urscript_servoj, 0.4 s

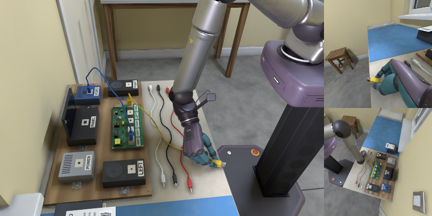R joints -16 68 -5 101 -102 -62 70, 343 240 15, -65 27 -71, 38 92 0, 1, tips 14 35 125, 16 58 126, 6 45 63, -10 42 57, -22 42 51. Torso joints 711. Base. Camera 545 690 656, -5 -74 -68, -100 4 3
servoj([-0.2717, 1.1918, -0.0884, 1.7676, -1.7831, -1.0793, 1.2212])
rq_move(251)
set_thumb([0.014, 0.035, 0.125])
set_index([0.016, 0.058, 0.126])
set_middle([0.006, 0.045, 0.063])
set_ring([-0.010, 0.042, 0.057])
set_little([-0.022, 0.042, 0.051])
set_torso([0.711])
set_base([0.000, 0.000, 0.0000])

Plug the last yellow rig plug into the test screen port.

servoj([-0.2842, 0.9869, -0.0985, 1.8920, -1.7537, -1.0118, 1.2366])
rq_move(255)
set_thumb([0.018, 0.060, 0.115])
set_index([0.021, 0.031, 0.114])
set_middle([0.006, 0.045, 0.062])
set_ring([-0.011, 0.042, 0.057])
set_little([-0.021, 0.042, 0.051])
